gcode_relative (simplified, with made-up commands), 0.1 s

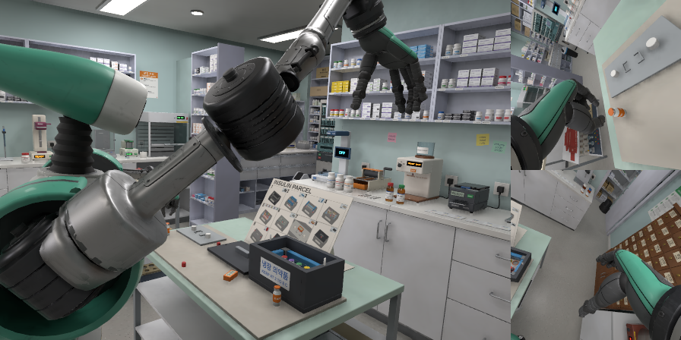R 568 -135 556, 0 0 -100, 100 0 0, 96, tips 15 -12 123, 21 106 124, 4 106 125, -13 107 122, -28 104 102. L 306 793 105, -14 32 -94, -87 -50 -4, 11, tips 16 -28 124, 15 -66 126, 6 -43 74, -10 -40 66, -22 -39 60. Base. Camera 96 -665 523, 38 91 -15, 93 -38 4

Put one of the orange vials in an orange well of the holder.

T2 G91 G1 X-0.3 Y-0.3 Z-7.2 A0.0 B0.0 C0.0 S11.7
T2 M100 (thumb) -0.4 1.4 0.5
T2 M100 (index) -0.5 -1.1 0.0
